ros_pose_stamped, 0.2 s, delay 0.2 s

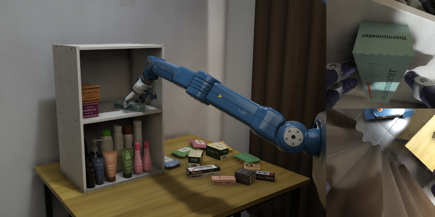R 535 -107 496, 0 0 -100, 0 100 0, 126, tips 0 -75 146, 12 74 147, -12 74 147. L 462 849 328, 30 53 -79, -88 48 -1, 60, tips 0 39 145, 12 -38 147, -12 -38 147. Camera -1039 422 649, 96 18 -21, 19 -98 0
right_pose: {position: {x: 0.5350, y: -0.1069, z: 0.4961}, orientation: {x: -0.002, y: -1.000, z: -0.001, w: 0.001}}
right_gripper: {position: 0.1261}
right_thumb: {thumb_x: 0.0000, thumb_y: -0.0749, thumb_z: 0.1456}
right_index: {index_x: 0.0115, index_y: 0.0736, index_z: 0.1467}
right_middle: {middle_x: -0.0115, middle_y: 0.0736, middle_z: 0.1467}
left_pose: {position: {x: 0.4618, y: 0.8494, z: 0.3283}, orientation: {x: -0.483, y: 0.814, z: 0.160, w: 0.279}}
left_gripper: {position: 0.0596}
left_thumb: {thumb_x: 0.0000, thumb_y: 0.0390, thumb_z: 0.1453}
left_index: {index_x: 0.0115, index_y: -0.0377, index_z: 0.1469}
left_middle: {middle_x: -0.0115, middle_y: -0.0378, middle_z: 0.1467}

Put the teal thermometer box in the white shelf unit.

right_pose: {position: {x: 0.5350, y: -0.1070, z: 0.4962}, orientation: {x: -0.001, y: -1.000, z: -0.001, w: 0.000}}
left_pose: {position: {x: 0.4596, y: 0.8454, z: 0.3341}, orientation: {x: -0.491, y: 0.812, z: 0.158, w: 0.274}}
left_gripper: {position: 0.0622}
left_thumb: {thumb_x: 0.0000, thumb_y: 0.0401, thumb_z: 0.1453}
left_index: {index_x: 0.0115, index_y: -0.0394, index_z: 0.1468}
left_middle: {middle_x: -0.0115, middle_y: -0.0394, middle_z: 0.1466}
